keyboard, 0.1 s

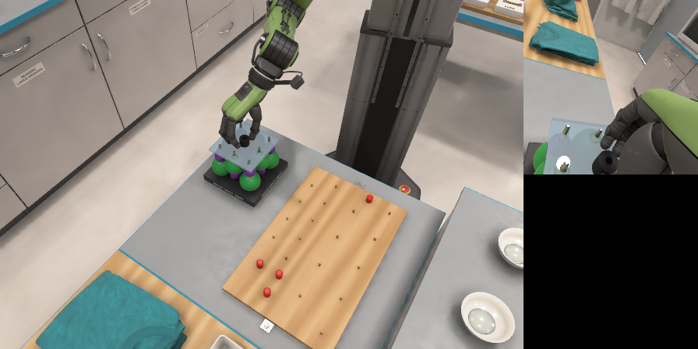R -46 719 675, 1 99 -13, -88 -5 -48, 28, tips 15 25 124, 24 67 125, 6 68 125, -10 41 61. Base. Camera 843, 0 79 62, 100 0 0

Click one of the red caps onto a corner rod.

> x1
